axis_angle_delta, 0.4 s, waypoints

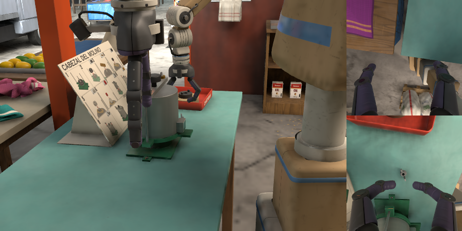R 344 -468 70, -1 0 -100, -98 19 1, 33, tips 0 -25 130, 0 25 130. L 392 338 329, 0 0 -100, 0 -100 0, 126, tips 0 75 146, 0 -74 147. Base. Camera 327 846 522, 4 -93 -36, -100 -3 -3

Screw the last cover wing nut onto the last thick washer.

right position: 0.2 0.5 -7.2; rotation: 0.05 -1.00 -0.04 0.8; gripper: 3.4; index: 0.0 0.0 0.0
left position: 0.0 0.0 0.0
base: 0.0 0.0 0.0
